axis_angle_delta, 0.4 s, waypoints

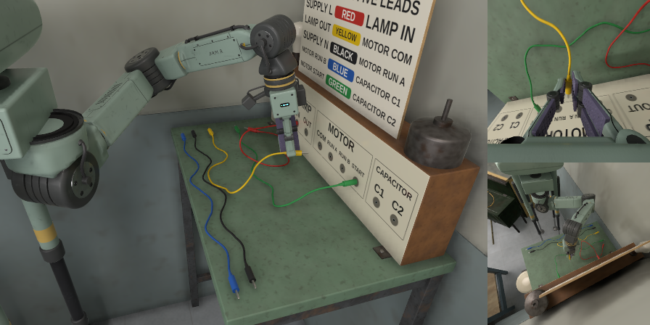R 696 77 114, 20 -4 -98, 16 99 -1, 11. Base. Camera 465 -607 504, 15 84 -52, 98 -17 1

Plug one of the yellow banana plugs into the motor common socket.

position: 2.7 5.0 -0.8; rotation: 0.04 -0.02 1.00 15.6; gripper: 0.0
base: 0.0 0.0 0.0
